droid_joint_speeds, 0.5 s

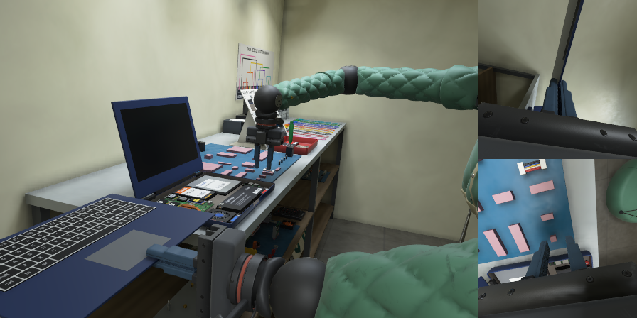R joints 92 36 -99 108 -92 82 -19, 724 -73 59, 0 0 -100, -100 -1 0, 29. L joints 60 97 -93 122 -57 -40 50, 654 613 89, 100 0 0, 0 0 100, 3. Torso joints 605. Base. Camera 392 999 343, 35 -91 -23, -93 -37 6

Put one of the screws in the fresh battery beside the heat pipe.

[0.01, 0.41, -0.02, 0.06, -0.02, -0.01, -0.35, 0.87, 0.01, 0.00, -0.02, -0.01, -0.01, 0.00, 0.01, 1.00, 0.003, 0.000, 0.000, 0.000]
